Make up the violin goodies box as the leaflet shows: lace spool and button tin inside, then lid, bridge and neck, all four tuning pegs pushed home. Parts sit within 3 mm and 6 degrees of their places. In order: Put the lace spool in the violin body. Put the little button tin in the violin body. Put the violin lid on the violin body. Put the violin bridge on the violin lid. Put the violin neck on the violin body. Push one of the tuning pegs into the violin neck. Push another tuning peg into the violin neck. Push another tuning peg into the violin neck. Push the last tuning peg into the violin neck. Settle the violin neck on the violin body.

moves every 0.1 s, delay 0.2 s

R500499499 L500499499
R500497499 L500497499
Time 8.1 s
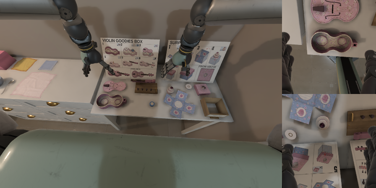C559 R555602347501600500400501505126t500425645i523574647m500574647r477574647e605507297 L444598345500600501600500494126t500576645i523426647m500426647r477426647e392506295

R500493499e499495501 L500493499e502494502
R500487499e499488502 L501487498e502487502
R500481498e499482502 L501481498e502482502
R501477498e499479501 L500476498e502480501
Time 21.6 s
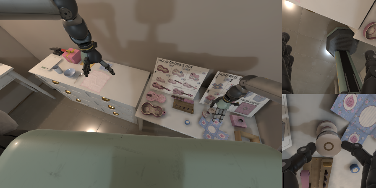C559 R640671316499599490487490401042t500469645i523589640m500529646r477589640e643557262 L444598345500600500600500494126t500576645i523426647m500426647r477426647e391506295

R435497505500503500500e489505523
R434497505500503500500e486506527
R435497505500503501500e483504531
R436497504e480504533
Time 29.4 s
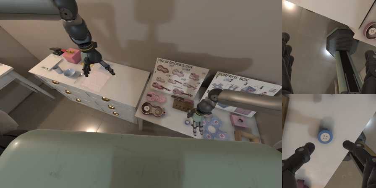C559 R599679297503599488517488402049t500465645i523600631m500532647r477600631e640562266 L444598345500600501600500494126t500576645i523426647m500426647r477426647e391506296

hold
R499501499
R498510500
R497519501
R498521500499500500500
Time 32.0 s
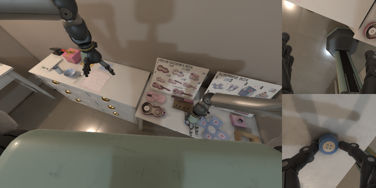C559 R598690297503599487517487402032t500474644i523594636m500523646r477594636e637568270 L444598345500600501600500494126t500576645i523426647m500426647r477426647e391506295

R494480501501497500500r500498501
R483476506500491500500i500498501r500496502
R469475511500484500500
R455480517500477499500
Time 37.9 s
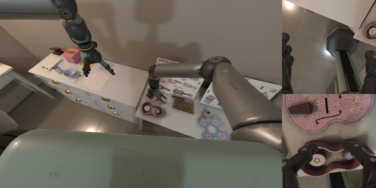C559 R530675346509599496595490471039t500471644i523599632m500528646r477598633e577564315 L444598345500600500600500494126t500576645i523426647m500426647r477426647e392506295

R491503525502500503500
R495501514i500503498r500502498
hold
Ri500504496
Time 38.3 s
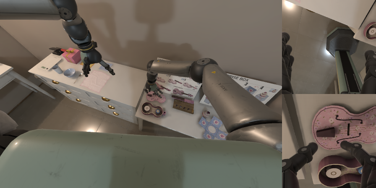C559 R524677360504600499596496472039t500471644i523598633m500528646r477597634e567567316 L444598345500600501600500494126t500576645i523426647m500426647r477426647e392506295

hold
R501499499
hold
R500505499t500495500m500504500
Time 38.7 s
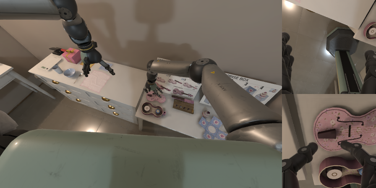C559 R524678360504600499596496472039t500471644i523602630m500528646r477595635e566567316 L444598345500600501600500494126t500576645i523426647m500426647r477426647e392506295

R500514500t500493500m500506500
R500519500500499500500m500506500
R501518500
R501514499
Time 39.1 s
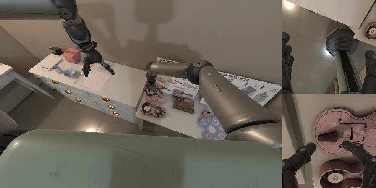C559 R524681361504600499596496472045t500468644i523602629m500531646r477595635e564569315 L444598345500600501600500494126t500576645i523426647m500426647r477426647e392506295

R501510499
R501506498
R501502498
R501500499
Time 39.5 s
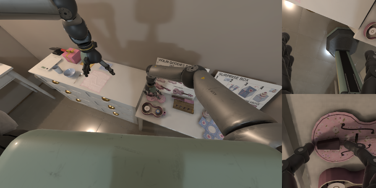C559 R524688361504600499596496472052t500464644i523602629m500534646r477595635e560574314 L444598345500600501600500494126t500576645i523426647m500426647r477426647e392506295

hold
hold
Rt500503500m500497500r500507494
Rt500504500m500493500
Rm500495500
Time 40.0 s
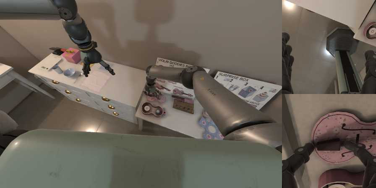C559 R524688361504600499596496472052t500464644i523602629m500534646r477595635e560574313 L444598345500600501600500494126t500576645i523426647m500426647r477426647e392506295

Rt500504500m500495500
Rt500504500m500495500
Rt500504500
Rt500504500
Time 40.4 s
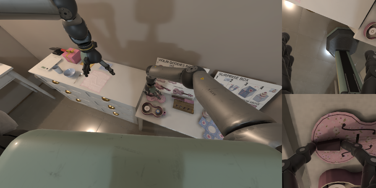C559 R524688361504600499596496472044t500467644i523602629m500529646r477600632e560574313 L444598345500600501600500494126t500576645i523426647m500426647r477426647e392506295

Rt500501500
Rt500506499i500497503m500490497r500500499
Rt500510498i500495505m500482495r500497502
Rt500512497i500494505m500480494r500494505
Rt500514497i500494505r500495504
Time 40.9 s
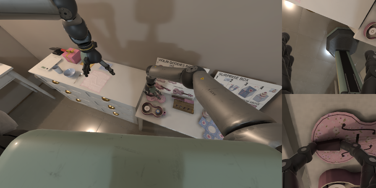C559 R524688361504600499596496472038t500470645i523601630m500526646r477599633e560574313 L444598345500600501600500494126t500576645i523426647m500426647r477426647e392506295

Ri500494505r500496503
Ri500493505
Ri500493505r500497502
R501493498
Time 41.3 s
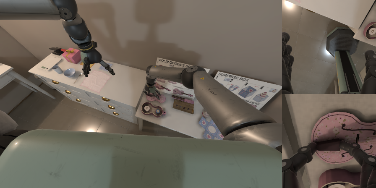C559 R524688361503600499596496472037t500470645i523595636m500525646r477592638e560574313 L444598345500600501600500494126t500576645i523426647m500426647r477426647e392506295

R501483497t500514496i500495503
R502474490r500499501
R503469477500501501500
R504473466i500497502
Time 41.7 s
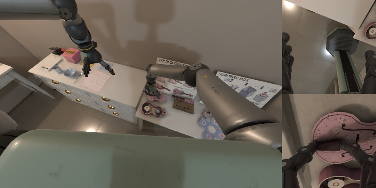C559 R524685361504600499596496472037t500470645i523588640m500525646r477589640e562572314 L444598345500600500600500494126t500576645i523426647m500426647r477426647e392506295

R505483457
R505494458499501500500
R504500465i500500499
R502502475
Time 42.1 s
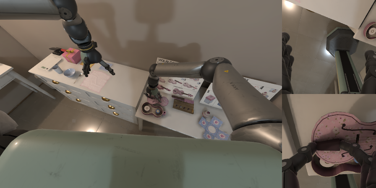C559 R525675345503600500596497471037t500470645i523584643m500525646r477588641e577565315 L444598345500600501600500494126t500576645i523426647m500426647r477426647e392506295

R501501488i500500499
Ri500496502
Ri500494503
hold
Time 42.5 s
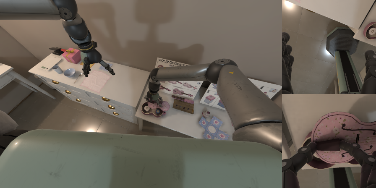C559 R526675337503600499596497471037t500470645i523584642m500525646r477587641e583566314 L444598345500600500600500494126t500576645i523426647m500426647r477426647e392506295

R495500495500500501500
R485502489500501501500
R478503485500501501500e485504502
R478503485500501501500
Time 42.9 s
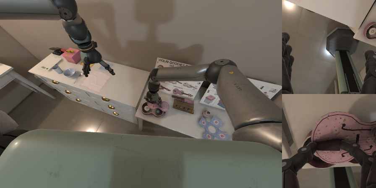C559 R524676336502600499595498470037t500470645i523578645m500525646r477587641e582566313 L444598345500600500600500494126t500576645i523426647m500426647r477426647e392506295

R483503487500501501500
R486504488500501501500
R490505492
R495506496
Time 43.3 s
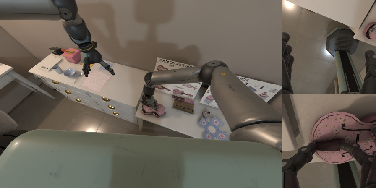C559 R516678330501600499595499469037t500470645i523578645m500525646r477587641e577569314 L444598345500600501600500494126t500576645i523426647m500426647r477426647e392506295

R499505498
R502503500
R502501501
R500500501
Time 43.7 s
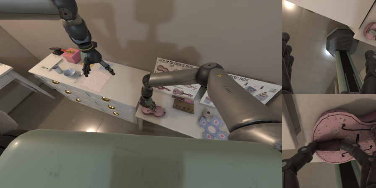C559 R513680329500600499595499469037t500470645i523578645m500525646r477587641e574571314 L444598345500600501600500494126t500576645i523426647m500426647r477426647e392506295

R499500499
R498500498
R499500496
R501499496
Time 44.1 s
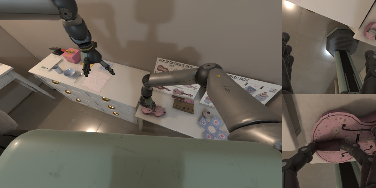C559 R513681329501600499595499468037t500470645i523578645m500525646r477587641e574571314 L444598345500600501600500494126t500576645i523426647m500426647r477426647e392506295

R502499496
R503499498
R504500499
R504500501
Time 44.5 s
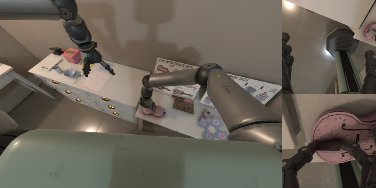C559 R513681328500600499595499469037t500470645i523578645m500525646r477587641e574571314 L444598345500600500600500494126t500576645i523426647m500426647r477426647e392506295

hold
R501499502
R499500501
R498501500
